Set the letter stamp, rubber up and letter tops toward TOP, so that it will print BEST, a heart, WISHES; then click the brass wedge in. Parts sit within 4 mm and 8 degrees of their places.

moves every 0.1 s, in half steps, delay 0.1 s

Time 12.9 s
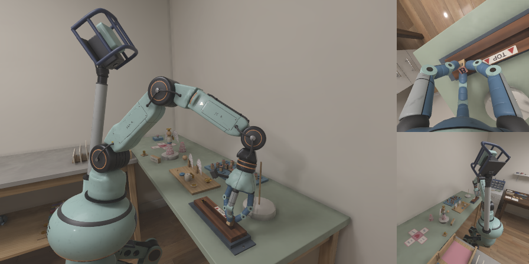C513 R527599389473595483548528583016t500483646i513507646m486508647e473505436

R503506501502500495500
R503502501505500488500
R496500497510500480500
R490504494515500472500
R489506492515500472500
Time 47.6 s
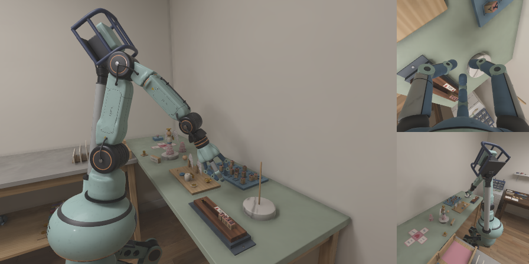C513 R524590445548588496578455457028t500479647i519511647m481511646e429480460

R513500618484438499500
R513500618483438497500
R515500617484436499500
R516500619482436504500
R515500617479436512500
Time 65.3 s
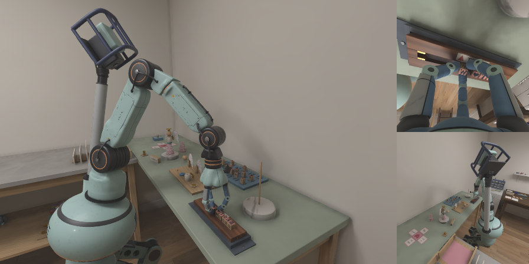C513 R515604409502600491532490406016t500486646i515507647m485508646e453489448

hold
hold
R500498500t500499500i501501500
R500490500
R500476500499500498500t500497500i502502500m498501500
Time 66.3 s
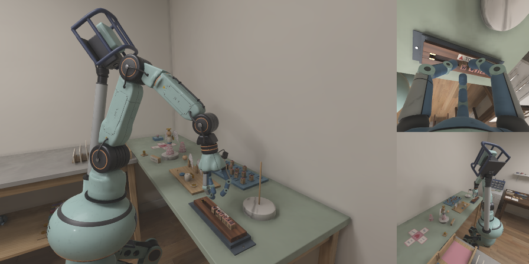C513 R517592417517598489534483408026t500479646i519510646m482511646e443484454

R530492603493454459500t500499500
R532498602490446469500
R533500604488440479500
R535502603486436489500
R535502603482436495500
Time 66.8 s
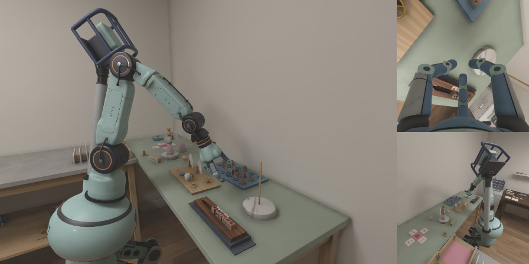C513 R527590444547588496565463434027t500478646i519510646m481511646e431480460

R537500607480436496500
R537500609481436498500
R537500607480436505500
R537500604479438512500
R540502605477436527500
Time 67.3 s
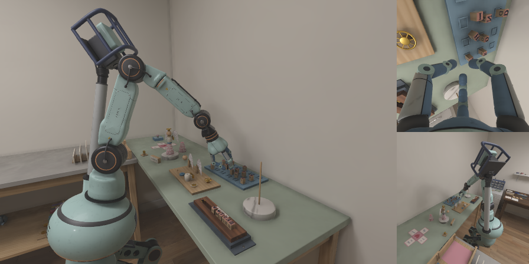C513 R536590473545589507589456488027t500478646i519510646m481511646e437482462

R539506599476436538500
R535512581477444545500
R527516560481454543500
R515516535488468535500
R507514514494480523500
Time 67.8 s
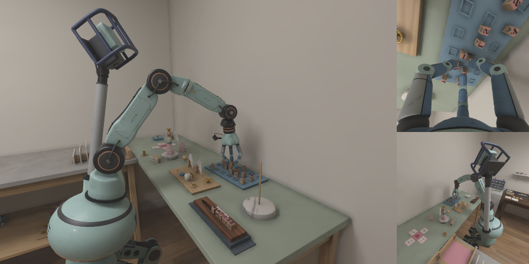C513 R544593495508600502591492541027t500478646i519510646m481511646e460495471

R502510504496492511500
R500504500499498503500
hold
hold
R500512500500504500500i499500500
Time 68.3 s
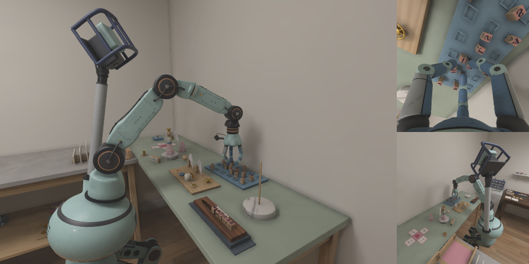C513 R544594496500600500588500547027t500478646i519510646m481511646e466500473

R499524498500508500500t500504498i495498498m504497498
R499532498500508500500t500501500i499500500m499500500
R499530498500506500500t500503499i496498499m503498499
R500528500t500502500i497498499m503498499
R500526500t500503499i496498498m504498499
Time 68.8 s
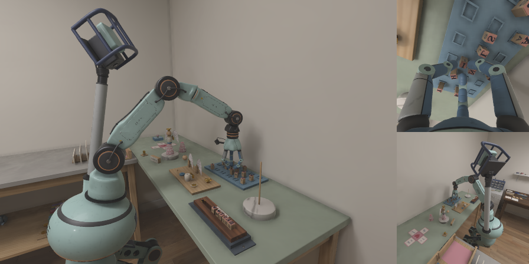C513 R544600495500600500591500542024t500480646i517510646m482510646e468502474

R500522500t500498501i503502501m498501501
R500516500m497502502
R500510500i504503502m497502502
Ri502501501
hold
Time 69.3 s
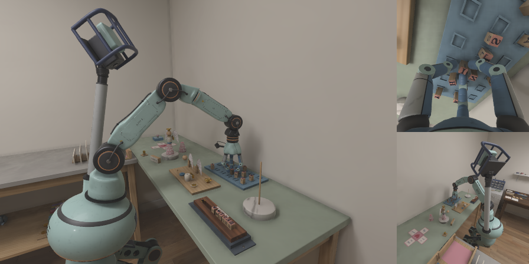C513 R544605496500600500591500542025t500479646i517511646m482510647e469503474

Rt500505500i496497500m505497500
hold
Rt500505500i496497500
Rt500501500i499500500m502499499
Rt500502498i495498497m505497497
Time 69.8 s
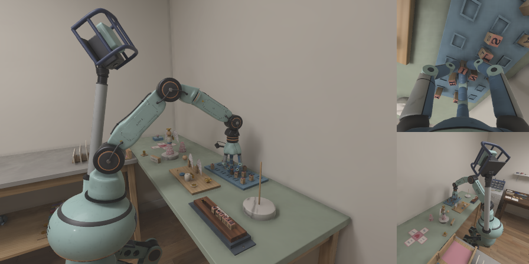C513 R544605496500600500591500542017t500484646i515508647m485508647e469503474

Rt500503498i494497497m506497497
Rt500504498m507497497
Rt500503499
hold
Ri494498498
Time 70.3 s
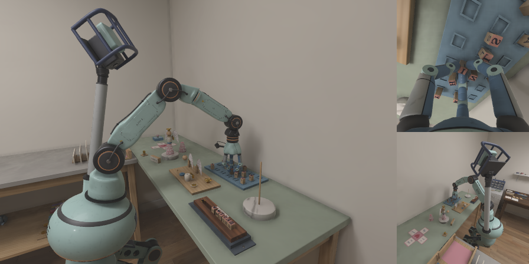C513 R544605496500600500591500542015t500485645i515508646m486507646e469503474

hold
R500494500
R500484500
R499466498502500495500
R496448497504500489500
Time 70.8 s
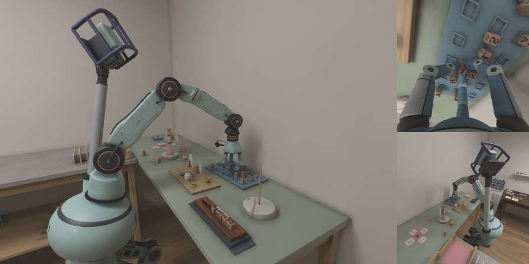C513 R544603496501600500591499542015t500485645i515508646m486507646e469503474

R486442476506504477500
R471450441511510463500
R456466410514522455500
R451484399516534455500
R452496397517546463500
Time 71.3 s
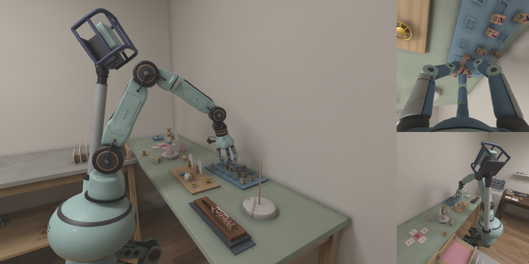C513 R539591484526596507590473533015t500485645i515508646m486507646e449487466

R453500394516554474500
R454502396516558488500
R454502398519560497500
R455502395519560502500
R455502395515560504500
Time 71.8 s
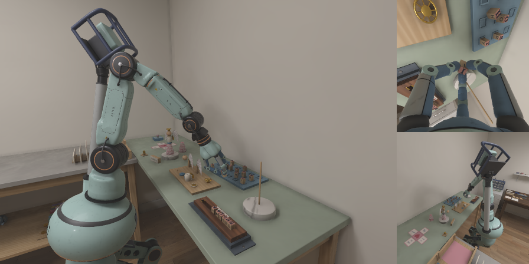C513 R526590453549587501585453476015t500485645i515508646m486507646e430480461

R455502395515560504500
R456502397514560502500
R459506398517560503500
R460514399521560506500
R466524416521556506500
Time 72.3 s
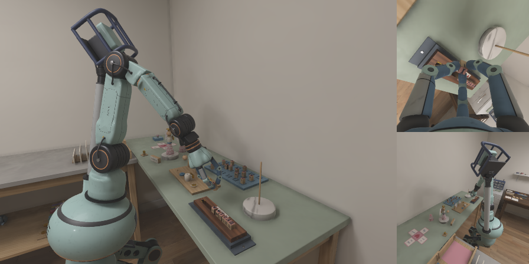C513 R514591424544589490558463428015t500485645i515508646m486507646e426479461

R476534443520548504500
R485534465517536503500
R495526485512522501500
R500516496506512499500
hold
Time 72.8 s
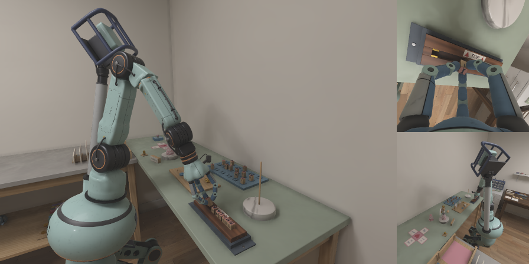C513 R509598413539592490531477408015t500485645i515508646m486507646e433480456

hold
R500500500500500500500
hold
R504502503498500496500i493498497m507498497
R507508505492500493500
R505512502492498493500
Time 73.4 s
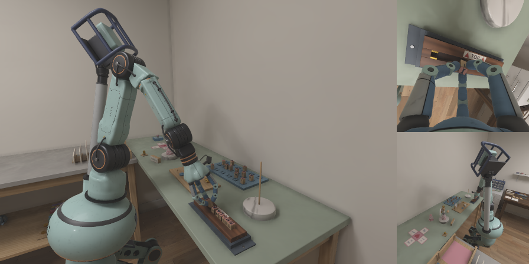C513 R510599413541591489529476407015t500485645i514508646m486507646e434481456

R500512500
R497508499498500501500
R497504499495500507500
R500502500493500512500
R505502502491500518500
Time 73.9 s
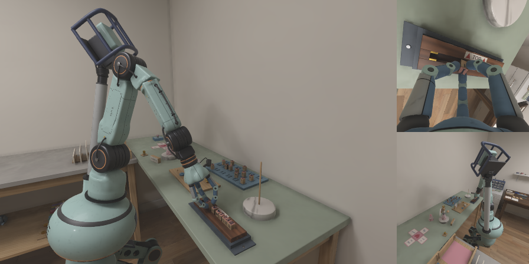C513 R510601413540590484530471409015t500485645i514508646m486507646e435481456

R508502503488500521500
R509504500488500521500t500501500
R511506499488500521500
R513506494489500519500
R514506484491502513500
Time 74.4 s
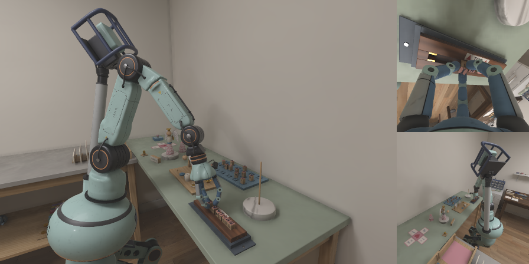C513 R512602413522594475536469412015t500485646i514507646m486507646e440483456

R515504481495502507500
R511504486
R504502489510500506500
R501502493530500516500
R501502497536500518500
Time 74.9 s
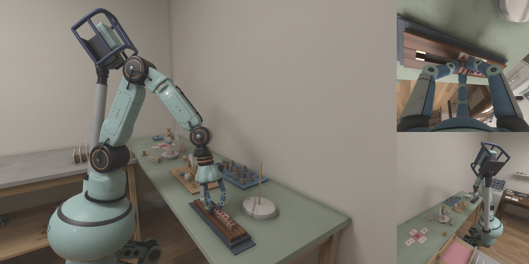C513 R514603410514596477538474411015t500485646i514507646m486507646e446485453

Ri493499497
R501500502505500502500
hold
hold
Ri496499499m503499499
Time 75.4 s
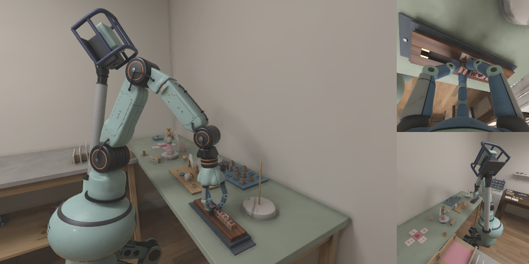C513 R514604410508599490539488409015t500485646i514507646m486507646e450487449

R500500500t500499500i500500501m501500500
Rt500498500i502501500m498501500
Rt500496500i503502500m497502500
Rt500497500
hold
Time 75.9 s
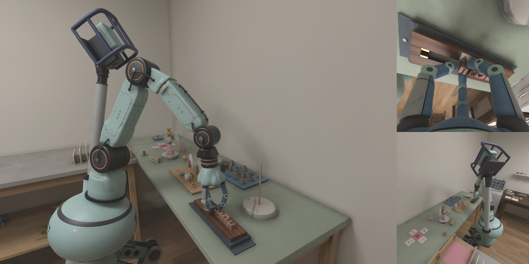C513 R514604410508599490539488409020t500482646i517509647m484508646e450487449

Rt500499500i500501500m499501500
hold
R500494500t500499501
R500484500
R500468504499500498500t500497501i501501500m498502500
R501450511498500492500t500498500
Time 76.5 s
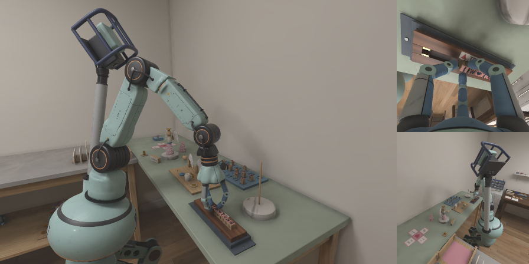C513 R514601410508599490539488409024t500480647i517510647m483509647e449487450

R505444538497498481500
R511456573499498471500
R515472599502498463500
R519486611505498460500
R518496614512498465500
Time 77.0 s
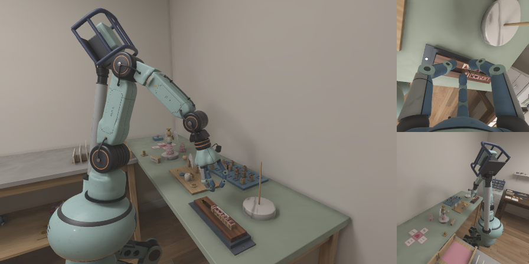C513 R517591424528595489537479409027t500478647i518511647m481511647e434481458

R520502615516498474500
R522502614516498483500
R523500616516498492500
R523500616517498498500
R525500615515498499500
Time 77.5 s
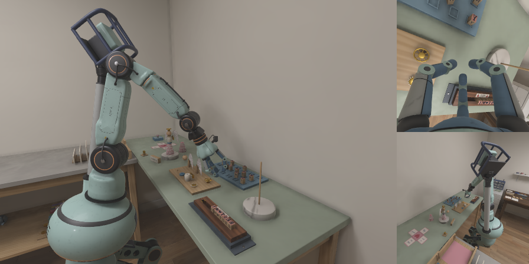C513 R523590458548588502534484407027t500478647i518511647m481511647e426479461

R525502615515498499500
R523500616516498501500
R522502618516498501500
R523502616514498502500
R524502617512500505500
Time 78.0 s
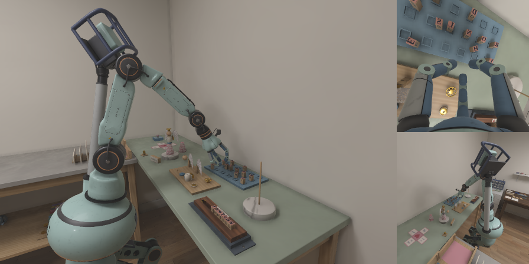C513 R529590489547587514535496406027t500478647i518511647m481511647e433481463

R526500617509500514500
R527502614501500524500
R528504611492500537500
R525508597485500543500
R520512577480502545500
